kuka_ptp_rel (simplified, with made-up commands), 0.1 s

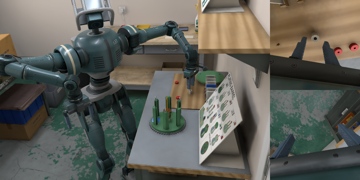R joints -23 112 17 134 -80 71 -130, 314 -310 170, 0 0 -100, 0 100 0, 110. L joints 95 89 -113 111 84 -73 38, 347 441 68, 0 0 -100, 26 -97 0, 42. Torso joints 445. Base. Camera 1310 -680 905, -71 50 -50, 62 78 -8

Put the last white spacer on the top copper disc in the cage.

R: PTP_REL {A1 0.14, A2 -0.12, A3 -0.09, A4 0.06, A5 -0.05, A6 0.07, A7 0.00}
L: PTP_REL {A1 -1.28, A2 -0.59, A3 -0.70, A4 -0.50, A5 -0.64, A6 1.92, A7 0.34}
